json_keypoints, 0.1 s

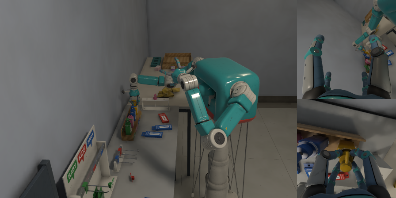R 463 -574 948, 1 0 -100, -83 -56 -1, 30, tips 0 -22 124, 21 0 124, 0 21 123, -22 0 123. L 348 70 1419, 3 -100 -7, -97 -1 -22, 126, tips 0 73 123, 73 0 123, 0 -73 123, -73 0 123. Base. Camera 817 1456 1956, -20 -88 -43, -97 25 -5
{"right": {"points": [461.7, -573.9, 1067.7, 484.0, -560.5, 947.9, 442.7, -588.5, 947.4], "thumb": [0.0, -22.1, 123.5], "index": [21.2, 0.0, 123.8], "middle": [0.0, 21.1, 123.3], "ring": [-22.1, 0.0, 122.8]}, "left": {"points": [344.6, 190.0, 1427.1, 276.5, 69.7, 1402.4, 418.9, 71.1, 1435.2], "thumb": [0.0, 72.7, 123.1], "index": [72.8, 0.0, 123.1], "middle": [0.0, -72.8, 123.1], "ring": [-72.8, 0.0, 123.1]}, "base": [0.0, 0.0, 0.000]}

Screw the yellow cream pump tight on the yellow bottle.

{"right": {"points": [461.5, -573.9, 1067.1, 487.1, -557.8, 947.3, 439.0, -591.2, 946.9], "thumb": [0.0, -29.6, 123.0], "index": [29.7, 0.0, 123.3], "middle": [0.0, 29.1, 123.3], "ring": [-30.1, 0.0, 122.8]}, "left": {"points": [344.6, 189.8, 1427.1, 276.5, 69.4, 1402.3, 418.9, 70.8, 1435.2]}}
